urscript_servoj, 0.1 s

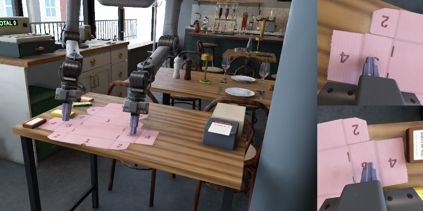R joints -5 9 -20 90 10 -65 24, 446 -202 854, 33 -8 -94, -21 -98 1, 0. L joints 7 -2 -21 71 4 -59 5, 508 91 838, 34 -8 -94, -22 -98 0, 0. Torso joints 625. Camera 1478 181 1305, -94 1 -34, -1 100 5
servoj([-0.0872, 0.1581, -0.3493, 1.5649, 0.1822, -1.1379, 0.4150]) # right
rq_move(255) # right
servoj([0.1246, -0.0299, -0.3649, 1.2445, 0.0650, -1.0227, 0.0891]) # left
rq_move(255) # left
set_torso([0.625])

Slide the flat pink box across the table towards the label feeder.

servoj([-0.0823, 0.1502, -0.3481, 1.5240, 0.1779, -1.1022, 0.4172]) # right
servoj([0.1249, -0.0300, -0.3651, 1.2418, 0.0652, -1.0203, 0.0891]) # left
